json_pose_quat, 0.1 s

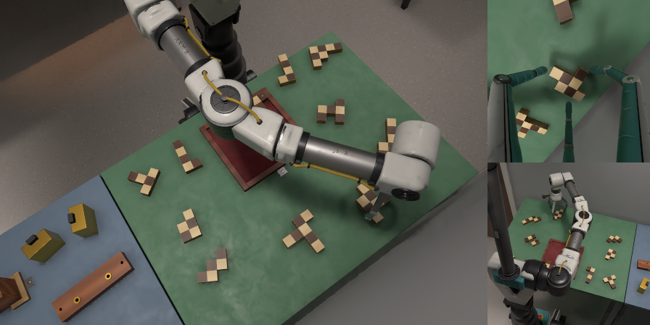R 717 20 43, 1 0 -100, 100 1 1, 101, tips 0 -57 200, 49 28 200, -49 29 200. Base. Camera 796 -373 961, -35 17 -92, 57 82 -7
{"arm": {"position": [0.717, 0.020, 0.043], "rotation": [0.001, 0.705, 0.709, 0.003], "gripper": 0.101, "thumb": [0.000, -0.057, 0.200], "index": [0.049, 0.028, 0.200], "middle": [-0.049, 0.029, 0.200]}, "base": [0.000, 0.000, 0.000]}

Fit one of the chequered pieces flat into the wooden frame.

{"arm": {"position": [0.716, 0.018, 0.026], "rotation": [0.002, 0.705, 0.709, -0.002], "middle": [-0.049, 0.028, 0.200]}}
